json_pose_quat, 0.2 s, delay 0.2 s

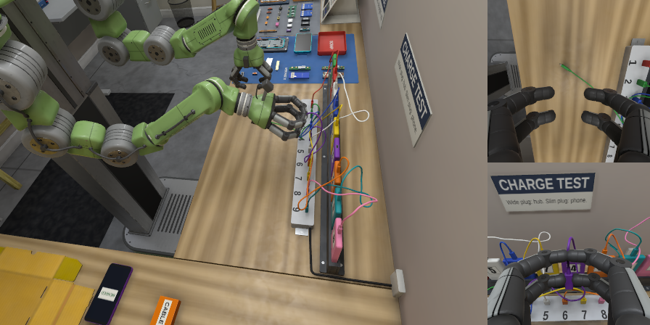R 702 -69 233, 95 0 -32, 0 -100 0, 0, tips 18 -6 130, 18 5 130, -18 11 129, -18 -12 130. L 515 173 158, 0 1 -100, 100 0 0, 37, tips 18 27 130, 18 -26 130, -18 -26 131, -18 26 130. Base. Camera 712 -602 756, -22 58 -78, 97 18 -14
{"right": {"position": [0.702, -0.069, 0.233], "rotation": [0.000, -0.813, -0.001, -0.583], "gripper": 0.000, "thumb": [0.018, -0.006, 0.130], "index": [0.018, 0.005, 0.130], "middle": [-0.018, 0.011, 0.129], "ring": [-0.018, -0.012, 0.130]}, "left": {"position": [0.515, 0.173, 0.158], "rotation": [0.003, -0.709, -0.706, -0.002], "gripper": 0.037, "thumb": [0.018, 0.027, 0.130], "index": [0.018, -0.026, 0.130], "middle": [-0.018, -0.026, 0.131], "ring": [-0.018, 0.026, 0.130]}, "base": [0.000, 0.000, 0.000]}

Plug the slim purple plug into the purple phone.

{"right": {"position": [0.774, -0.084, 0.244], "rotation": [0.001, -0.724, 0.000, -0.690], "thumb": [0.018, 0.016, 0.111], "index": [0.018, -0.026, 0.100], "middle": [-0.018, -0.019, 0.104], "ring": [-0.018, 0.019, 0.104]}, "left": {"position": [0.515, 0.173, 0.157], "thumb": [0.018, 0.026, 0.131], "index": [0.018, -0.026, 0.131], "ring": [-0.018, 0.026, 0.131]}, "base": [0.000, 0.000, 0.001]}
